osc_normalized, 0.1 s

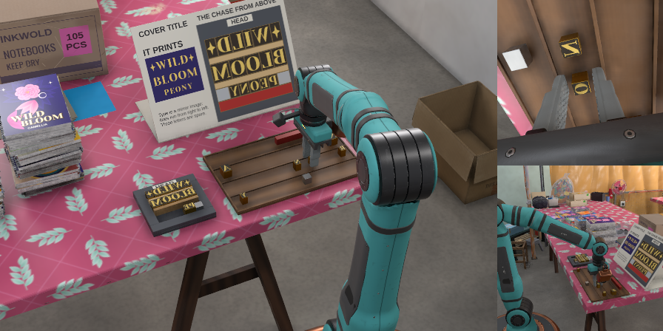R 502 -98 32, 1 0 -100, 100 1 1, 27. Camera -857 647 1378, 69 -29 -66, -40 -92 -1

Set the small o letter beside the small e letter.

[0.000, 0.000, 0.000, 0.000, 0.000, 0.000, 0.76]
